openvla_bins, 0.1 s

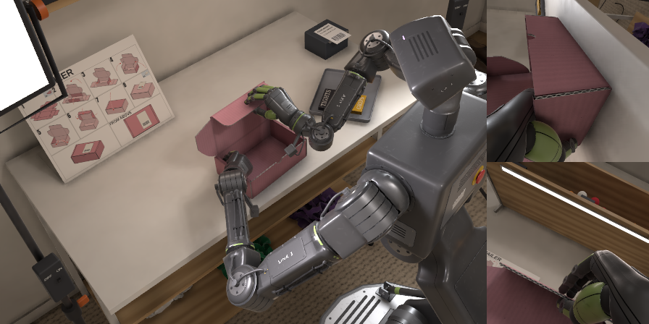R 21 -162 1552, -74 -9 67, -32 -82 -47, 5, tips 15 37 124, 21 56 125, 4 58 127, -13 57 122, -27 55 110. L -43 37 1632, -48 15 86, -67 57 -47, 4, tips 12 -35 123, 20 -54 124, 5 -55 123, -12 -56 121, -28 -55 109. Base. Camera 2017, -9 -69 -72

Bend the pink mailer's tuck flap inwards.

127 130 132 128 128 128 45 128 124 128 128 132 128 128 133 128 128 133 128 128 131 128 128 128 128 128 128 128 0 128 128 128 128 128 128 128 128 128 128 128 128 128 128 128 128 128 128
